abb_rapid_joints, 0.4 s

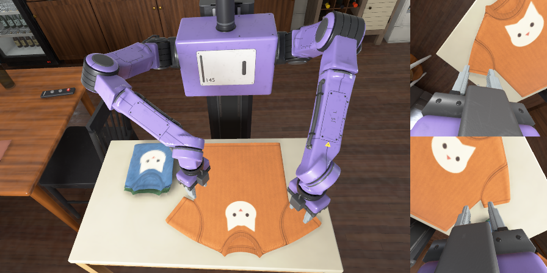R joints 116 26 58 96 -44 -82 28, 505 -91 130, -1 0 -100, 82 -57 0, 42. L joints 133 8 14 82 -2 -64 -21, 580 216 143, 0 0 -100, -81 -59 0, 42. Torso joints 690. Base. Camera 930 35 894, -64 -12 -76, -7 99 -9
T_ROB_R: MoveAbsJ [115.7,25.6,57.8,96.0,-44.0,-81.8,28.0], vmax, fine, tool0;
T_ROB_R: g_MoveTo 42.5;
T_ROB_L: MoveAbsJ [133.5,8.4,13.8,81.9,-2.0,-64.3,-21.2], vmax, fine, tool0;
T_ROB_L: g_MoveTo 41.9;
Set_torso [690.2];
Set_base [0.0,0.0,0.0];

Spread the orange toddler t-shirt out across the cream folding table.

T_ROB_R: MoveAbsJ [104.4,21.7,62.1,81.0,-48.3,-83.5,3.3], vmax, fine, tool0;
T_ROB_L: MoveAbsJ [124.8,9.0,18.2,76.6,-8.2,-62.0,-36.6], vmax, fine, tool0;
